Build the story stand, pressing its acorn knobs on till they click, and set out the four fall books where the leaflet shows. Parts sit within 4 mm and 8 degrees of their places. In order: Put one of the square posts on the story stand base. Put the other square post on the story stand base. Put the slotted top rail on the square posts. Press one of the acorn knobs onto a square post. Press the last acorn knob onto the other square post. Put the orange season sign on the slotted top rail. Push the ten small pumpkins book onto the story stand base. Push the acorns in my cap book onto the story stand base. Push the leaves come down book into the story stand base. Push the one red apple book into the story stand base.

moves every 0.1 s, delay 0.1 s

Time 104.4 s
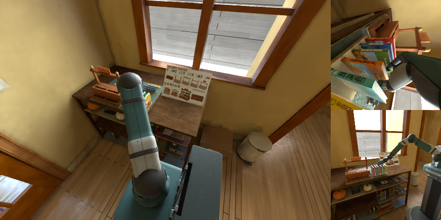C547 R441675455535575556415500553012t515528624i515566626m506543574e467573351 E430547

hold
Ri500494500
Rt500504500i501494500
Rt500504500i501494500
Rt500502500i500497499
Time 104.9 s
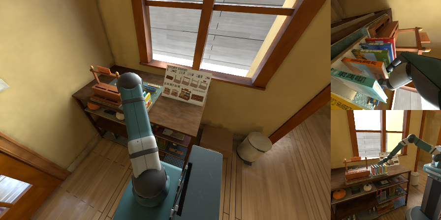C547 R441675455535575556415500553004t515533624i516560626m506543574e467573351 E430547

Rt501506498i501494497m500500498
Rt501510496i502490496m500500497
Rm500500497
Rt500510497i501489497m500500497
Rm500500497
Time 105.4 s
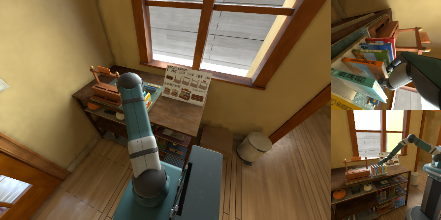C547 R441675455535575556415500553002t516534624i516559625m507543571e467573351 E430547

Rt501510497m500500497
Rm500500497
R501499500
R501493500m500500497
R500485500
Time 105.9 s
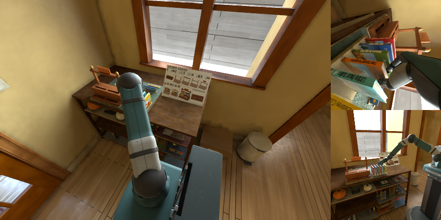C547 R441675455535575556415500553003t515533624i516558626m507544567e467573351 E430547

R500476500i502491497m500500497
R500470499
R501460500
R501452500i501490496m500501499
R501446500
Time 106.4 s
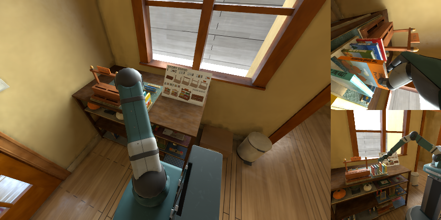C547 R441660455535575556415500553002t516534624i517558626m507544563e468566346 E430547

R500443499
R501443499499502502500
R504447498498505505500
R510463493495512513500
R516481489493520521500
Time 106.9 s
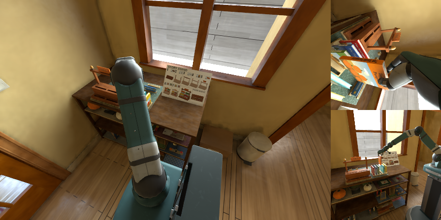C547 R442633455534577553418497557003t516534624i516558625m507545563e471554336 E430547

R519494486491525526500
R520498485491526527500
R520499485491526526500
R520499485492526526500
R521499485492527526500
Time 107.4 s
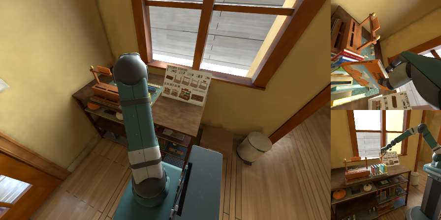C547 R450631446512595529456479587003t516534624i516558625m507545563e476548330 E430547

R521500484492527527500
R521500484493528526500
R521500484494527526500
R520500484494526524500
R518501485495524522500
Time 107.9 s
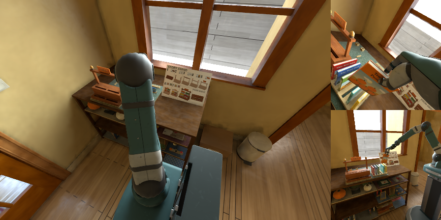C547 R459631438478596520512483598003t516534624i516558625m507545563e481544324 E430547

R514501489496518517500
R509501493497512511500
R505500497499506505500
hold
R501499499
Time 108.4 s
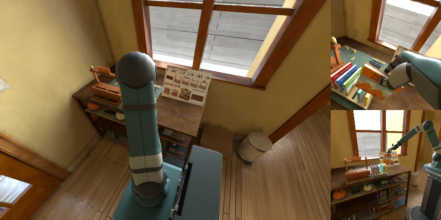C547 R464631434462590522538493592003t515534624i516558625m507545563e484541320 E430547

hold
hold
B503500500
B510500499
B518500499
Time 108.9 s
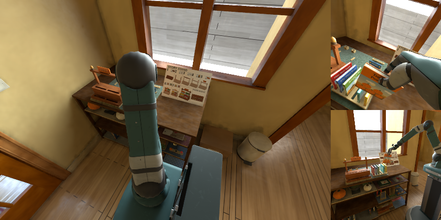C547 R464631434462590522537493592003t515534624i516558625m507545563e483541320 E430547

B526500499
B532500498
B539500498
B546500497
B552500497
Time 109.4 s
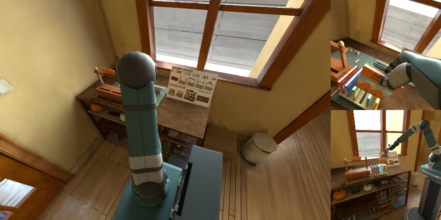C547 R464631434462590522537493592003t515534624i516558625m507545563e485541319 E430547

B557500497
B561500497
B566500496
B570500496
B573500496
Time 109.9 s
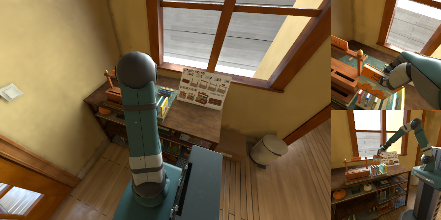C547 R464631434462590522537493592003t515534624i516558625m507545563e487541318 E430547

B576499496
B576499495
B577500497
B577500498
B576500496
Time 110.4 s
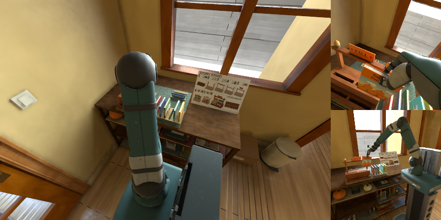C547 R464631434462590522537493592003t515534624i516558625m507545563e487541318 E430547

B573499495
R501499500 B571500496
B569500497
B565500498
B561500496
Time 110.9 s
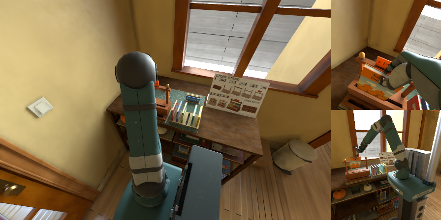C547 R464631434463590522537493593003t515534624i516558625m507545563e487541318 E430547

Rt503510497 B555500497
B550500497
B543500498
B537500498
B530500498
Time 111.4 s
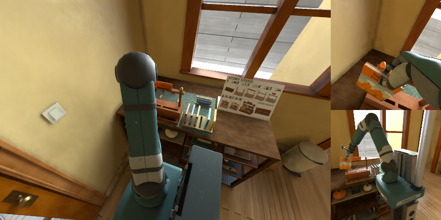C547 R464631434463590522537493592003t517534624i516558625m507545563e486541319 E430547

B523500498
B515500499
B507500500
hold
hold
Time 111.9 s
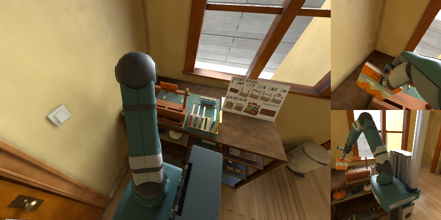C547 R464631434463590522537493592003t517534624i516558625m507545563e484541319 E430547

R505502497502500500500t501512496i502489496
R509505494504500498500t501514496i502488496
R518510489507500497500i502487496
R526514485510500495500
R532518482512501494500i502486495
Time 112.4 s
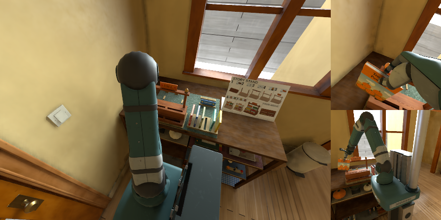C547 R468634432465589527537487592002t517534624i516558625m507545563e485541318 E430547

R534520481512501493500
R533520482512501492500
R530518483511502492500
R523513487508502495500
R516508492505502497500
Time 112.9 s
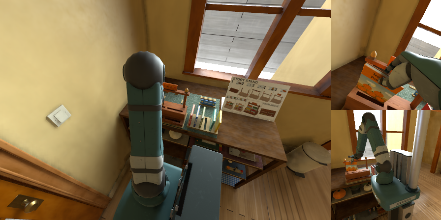C547 R485644423477585547535462585002t516534624i516558626m507545563e488541319 E430547

R508504496502501498500
hold
hold
hold
R498505502503500499500
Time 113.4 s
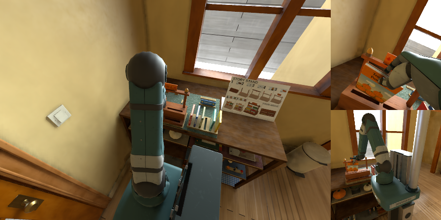C547 R488645421479584550536459584002t516534624i516558626m507545563e490541320 E430547

R496510503505499499500
R495510502504499500500
R495506501
R494503499501499501500t500514495
R493502498501499502500
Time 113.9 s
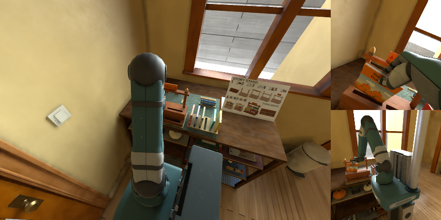C547 R487649422479582554534455582002t516534624i516558626m507545563e489544325 E430547

R494502496
R496501496499500501500
R501499503495500501500
R505497512489501501500
R509497516487502501500
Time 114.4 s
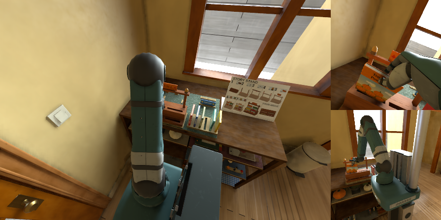C547 R485650423477583550535459584002t516535624i516558626m507545563e489544325 E430547

R509498515487501500500
R507500512488500499500
R504501510490499498500
R502501506
hold
